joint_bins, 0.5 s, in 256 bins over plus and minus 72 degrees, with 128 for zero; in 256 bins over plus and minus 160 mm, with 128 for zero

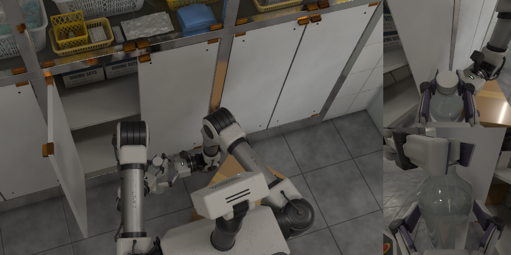R joints 97 -16 98 111 -87 0, 480 70 560, 9 99 -9, 100 -9 0, 96. L joints 113 -15 135 -33 101 -7, 485 53 646, 69 -70 -21, -71 -70 1, 35. Torso joints 367. Camera -277 282 2257, 46 -21 -86, -32 -95 6

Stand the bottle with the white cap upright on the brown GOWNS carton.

128 128 128 128 128 128 191 128 128 128 128 128 128 0 128
